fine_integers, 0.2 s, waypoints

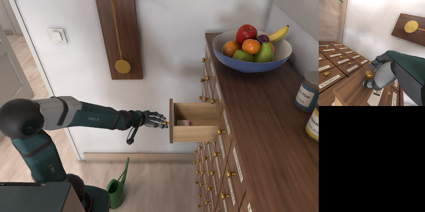R 402 -314 37, 13 -87 -48, 94 27 -23, 40, tips 15 20 124, 22 77 126, 3 73 125. Camera -342 -355 752, 77 6 -64, 4 -100 -4
40150,-31406,3657,12218,18746,-9961,3992,1510,2000,12416,2197,7674,12570,349,7310,12468

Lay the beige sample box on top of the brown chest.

40302,-30916,5363,12211,18747,-9956,3727,1568,2031,12420,2149,7233,12573,449,7310,12468
